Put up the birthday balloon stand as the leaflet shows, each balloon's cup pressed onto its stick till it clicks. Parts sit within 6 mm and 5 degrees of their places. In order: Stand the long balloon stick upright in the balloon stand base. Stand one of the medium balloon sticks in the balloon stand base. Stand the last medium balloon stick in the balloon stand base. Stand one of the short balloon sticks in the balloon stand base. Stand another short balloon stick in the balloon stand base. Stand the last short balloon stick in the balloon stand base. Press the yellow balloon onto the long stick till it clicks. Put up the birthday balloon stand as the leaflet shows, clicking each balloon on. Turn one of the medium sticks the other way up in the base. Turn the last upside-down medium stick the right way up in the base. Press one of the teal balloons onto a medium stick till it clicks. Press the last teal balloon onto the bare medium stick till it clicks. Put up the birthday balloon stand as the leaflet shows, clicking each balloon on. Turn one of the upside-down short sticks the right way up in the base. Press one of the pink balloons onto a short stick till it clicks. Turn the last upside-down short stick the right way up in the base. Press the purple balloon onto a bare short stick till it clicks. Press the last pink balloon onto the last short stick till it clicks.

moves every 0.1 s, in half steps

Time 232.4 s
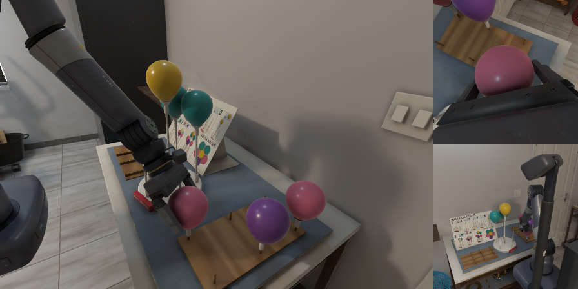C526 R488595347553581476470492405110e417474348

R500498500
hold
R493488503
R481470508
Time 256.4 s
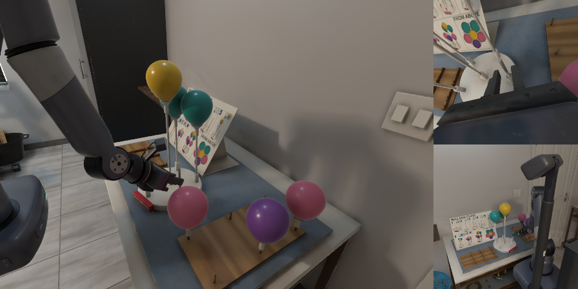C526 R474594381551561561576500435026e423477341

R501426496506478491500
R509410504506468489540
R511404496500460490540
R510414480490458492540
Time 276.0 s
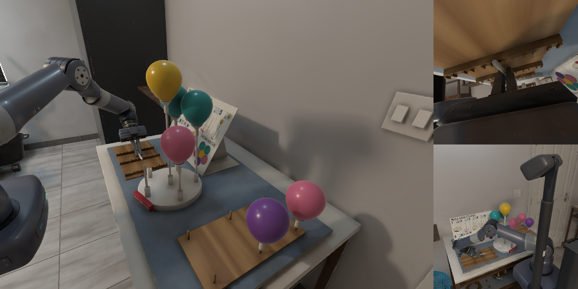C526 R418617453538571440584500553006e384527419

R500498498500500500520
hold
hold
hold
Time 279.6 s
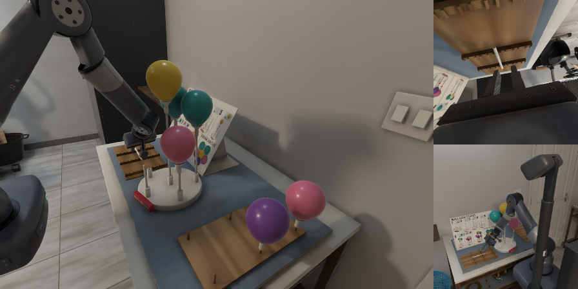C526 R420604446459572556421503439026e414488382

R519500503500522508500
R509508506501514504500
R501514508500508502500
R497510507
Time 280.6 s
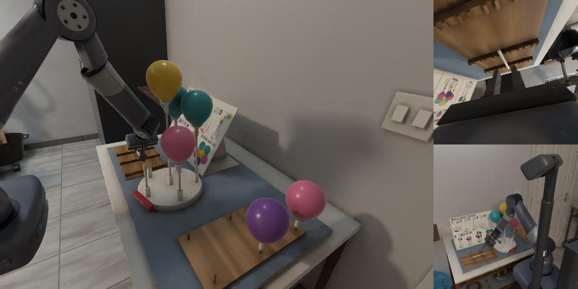C526 R421606448462571560416500446026e416490383

R487520519
R481530528500500502500
R479534530
R483532528
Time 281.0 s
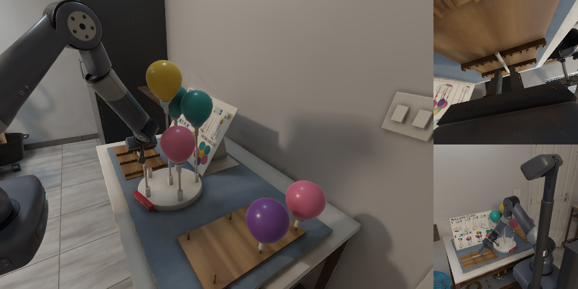C526 R418612454462571560416499446020e416496389

R484526523
R489518516
R490514510
hold
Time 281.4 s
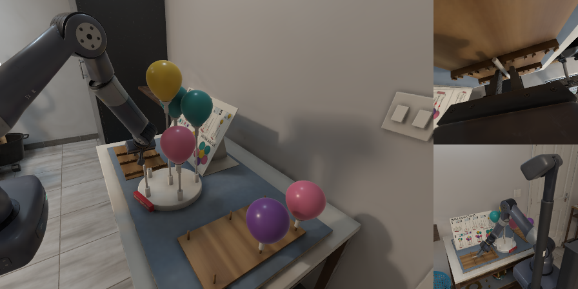C526 R415617458462571560416499446020e415500393

R498500500
hold
R500498498502500500481
hold
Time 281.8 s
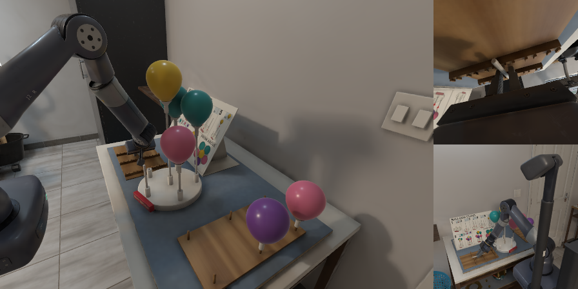C526 R415618459462570560416500446011e415500393

hold
hold
hold
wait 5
R500482498
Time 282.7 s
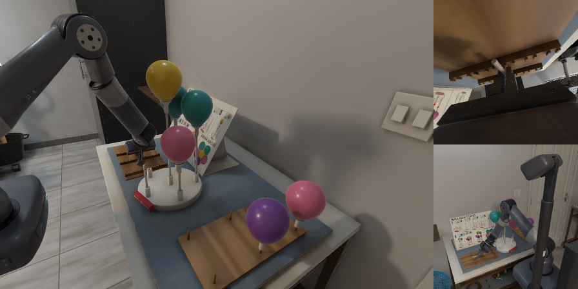C526 R415618459462570560416500446006e415500393

R501464496498500500500
R504448491493498497500
R507442482486498492500
R510450470475496486500
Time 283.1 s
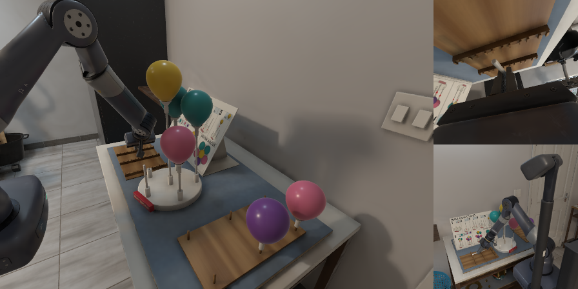C526 R416608457463574556416499446006e411492389

R516460458464496480500
R527468448455494476500
R533470439448494471500
R539472436445496470500
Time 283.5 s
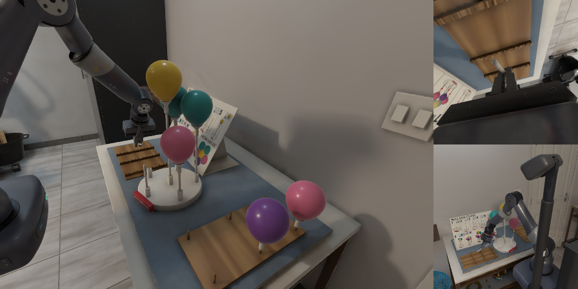C526 R421600447476593529418496443006e404483383

R541474435445498468500
R541474435445500466500
R539472438446500463500
R537470440446500463500
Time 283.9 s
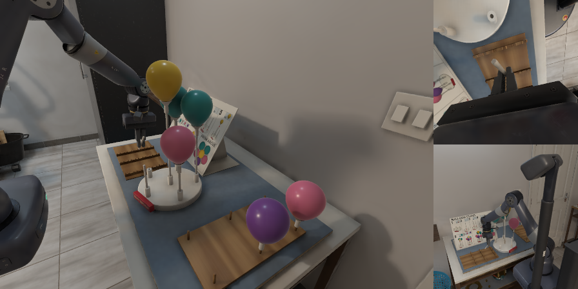C526 R428596435496600495417494445006e398481384

R537470440448500463500
R536474442451502465500
R531478447455502466500
R526482452460502471500
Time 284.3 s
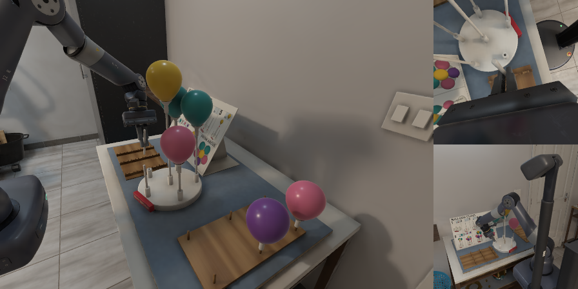C526 R437590423521589459415497448006e396484389

R520488457467500476500
R521498461476500482500
R518510466484500489500
R513516473491500494500
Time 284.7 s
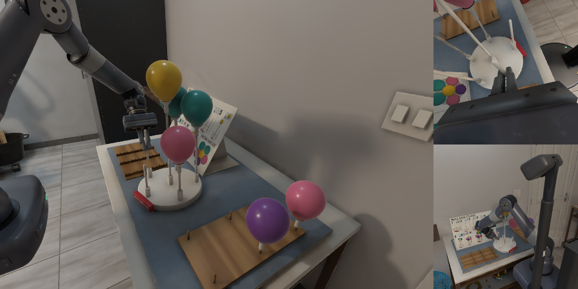C526 R441588415535573441414500449006e396488393

R507518482
R504510489
hold
hold
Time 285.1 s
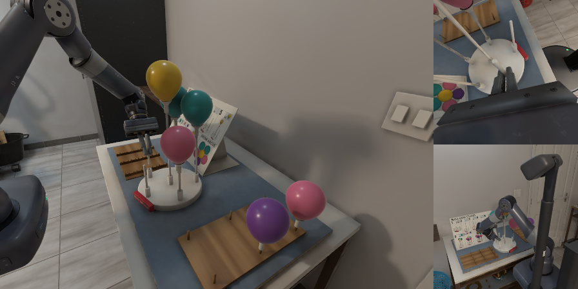C526 R443591412536571439414500449006e397489394

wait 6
R501500496
hold
hold
hold
R499500496
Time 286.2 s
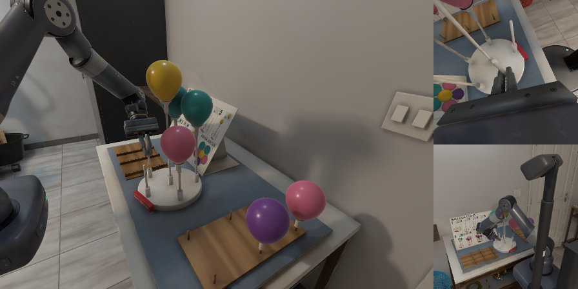C526 R443591412536571439414500449006e397489393

R499506494
R499510492502500500500
R499510492
R499508494502500500500
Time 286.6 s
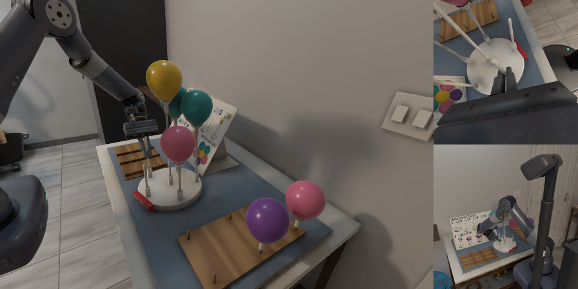C526 R443593411536571440414500449006e398489394

R501510494
R501510494
R501508494
R501504494
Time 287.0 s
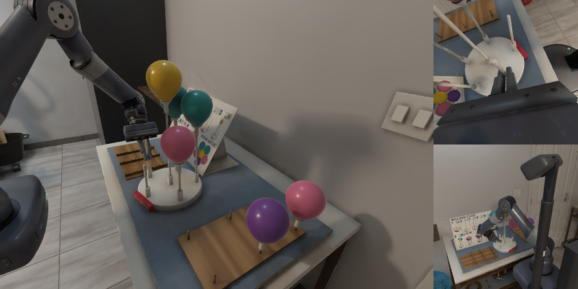C526 R443595410536572440414500449006e398490394

hold
R501500494
R501502494
R501504494
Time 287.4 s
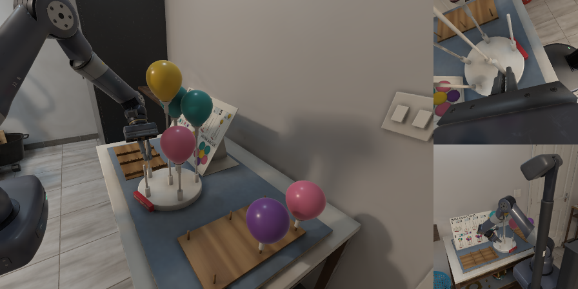C526 R443596410536572441414501449006e398490394

R501506496
R501508496
R501510496
R501512496
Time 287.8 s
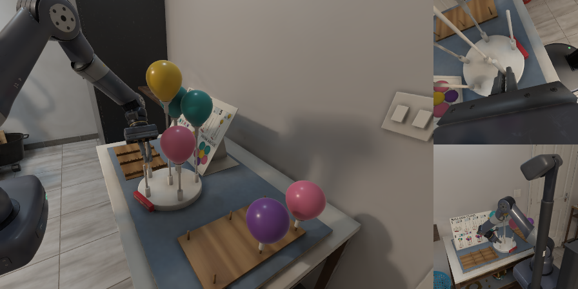C526 R443598410536572441414500449006e399491395

R501512496
R501510496
R501510496
R501512496
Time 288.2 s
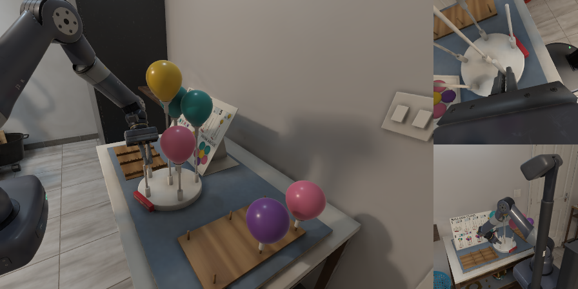C526 R443600410536572441414500449006e399492396

R501512496
R501512496
R501510496
R501510496
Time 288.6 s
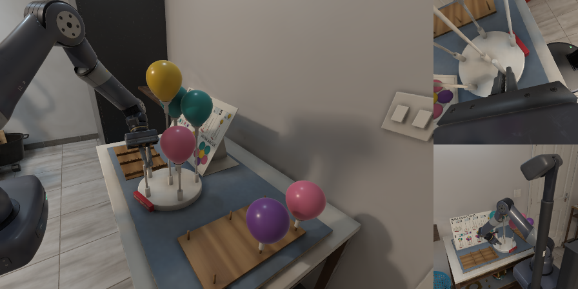C526 R443603410536572440414500449006e400494397

R501510496
hold
hold
R501500496500500500520
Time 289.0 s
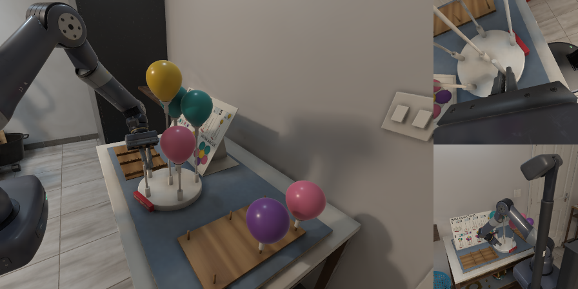C526 R443604410536572440414500449006e400495398

hold
hold
hold
hold
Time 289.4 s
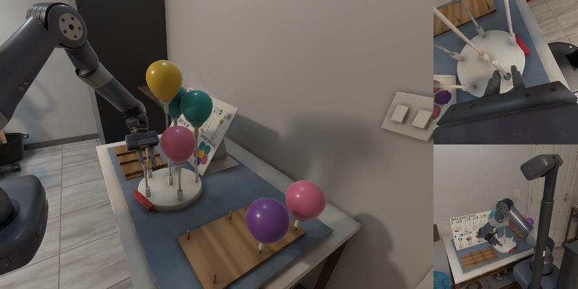C526 R443604410536572440414500449026e400495398

R493488505
R487472519502500500500
R483450526504498497500
R483434526506494497540
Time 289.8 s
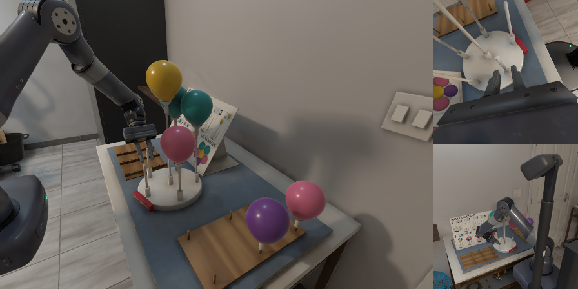C526 R441597414537572442415502448026e397492397

R488414510511488494540
R497404486517482491540
R504402456520478488540
R511410431520478486540
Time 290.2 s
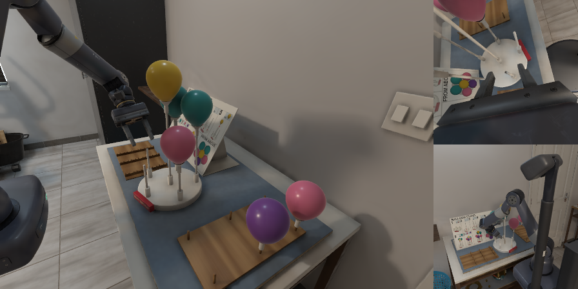C526 R440577410550575457423515438058e389476381

R518422411518482486540
R522430402515484485540
R528438399513486485539
R535440396513488485500
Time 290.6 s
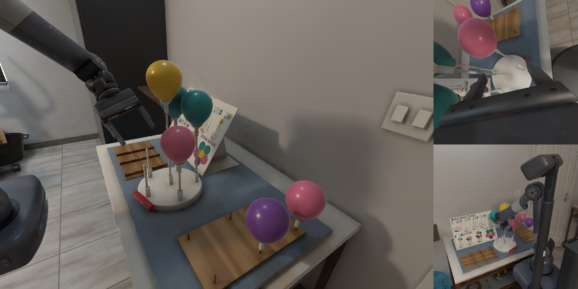C526 R446562389562573473434531432094e381462354

R546444398511490484500
R555450402509494484500
R570458409506498489500
R584464417501500494500
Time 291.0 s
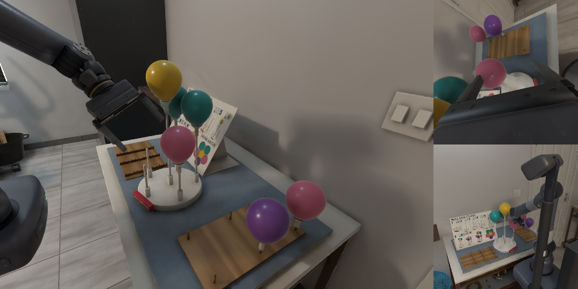C526 R459552369570569481440541431110e371459334

R598478428496500499500
R608492439491502506500
R616506447490504510500
R616516456490504512500
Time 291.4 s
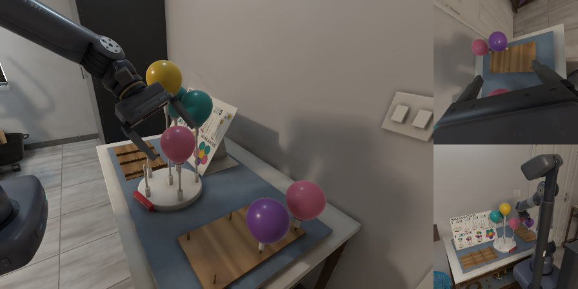C526 R478550357567570477438536430110e379460337

R618522459490504514500
R617524461491504516500
R615532464491502516500
R614540468489498516500
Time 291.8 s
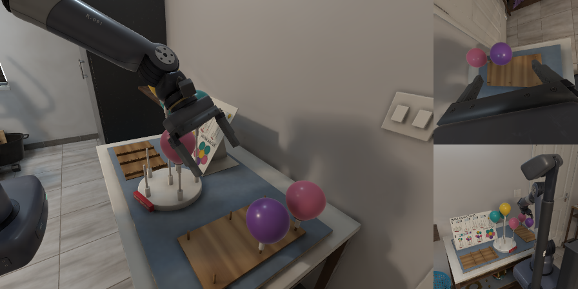C526 R506557347558576470433522429110e401465343

R600552479485494517500
R582564491481490516500
R559566499480490512500
R542562504483490509500
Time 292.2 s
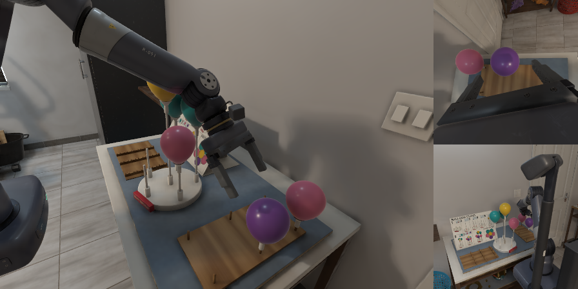C526 R522569345552577463437505423110e422477347

R527548503489492506500
R516534499494496503500
R507518497
R502506498
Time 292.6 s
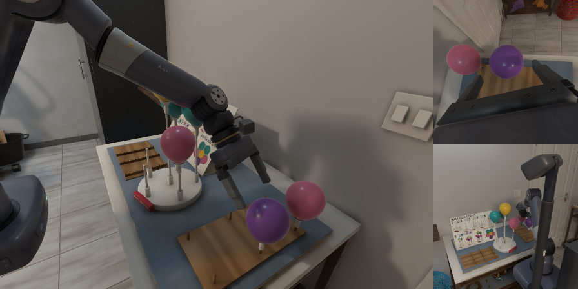C526 R526576345551577461439500421110e428483349

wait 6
R498498500
hold
hold
R505512493
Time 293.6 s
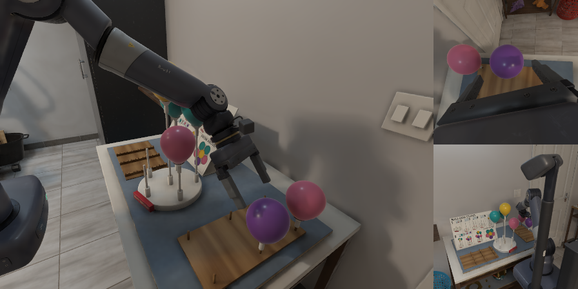C526 R526576345551577461439500421110e428483349

R512526486
R518540478
R524544475
R526546475
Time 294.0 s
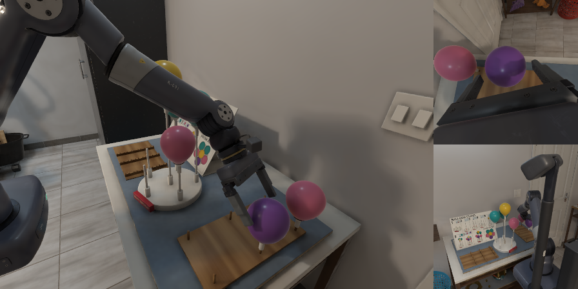C526 R530584341551577461439500421110e434488348

R525540479
R523534481
R517526484500498498494
R506512489507498493500
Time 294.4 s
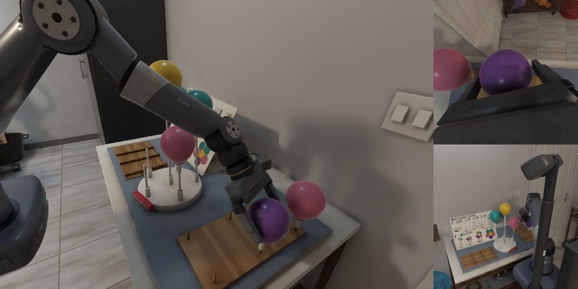C526 R535592337552577462439501421106e440494347

R494502489514500489500
hold
R495498497504500497500
hold
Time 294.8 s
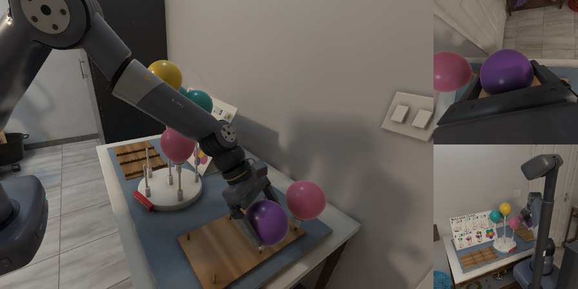C526 R534592336555576466439509421104e439492345

R498498500500500500494
hold
R498498500500500500494
hold
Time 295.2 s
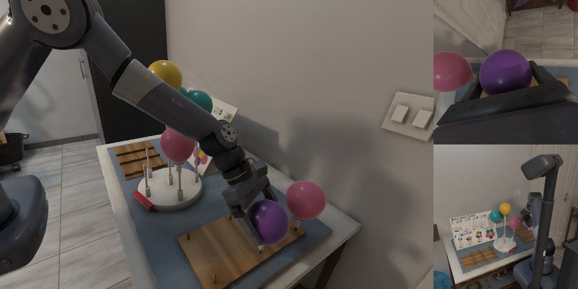C526 R534592336555576466439508421097e439492345

hold
R498498498500500500494
hold
hold
R498500498502500500504
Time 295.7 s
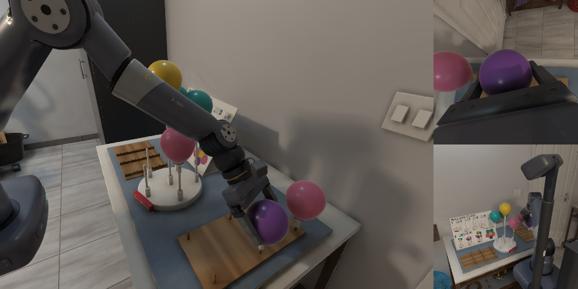C526 R534592336555577466439508421098e438492345

hold
R500498500500500500504
hold
hold
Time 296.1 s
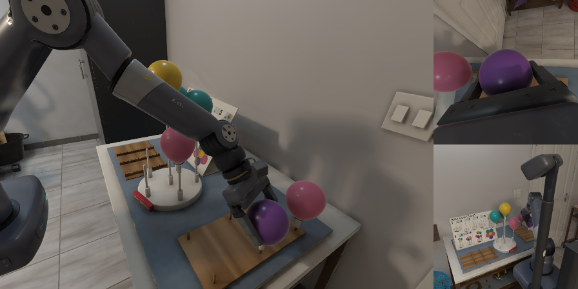C526 R534592336554577466439508421099e439492345

hold
R498498498500500498504
hold
hold
R498480498
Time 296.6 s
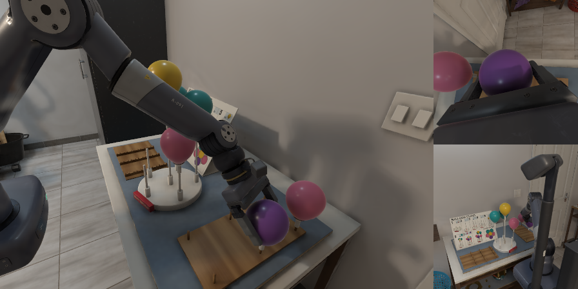C526 R534592336555576466439509421099e438492345

R496462499
R488446500
R474436503502500502500
R451430507503502504500
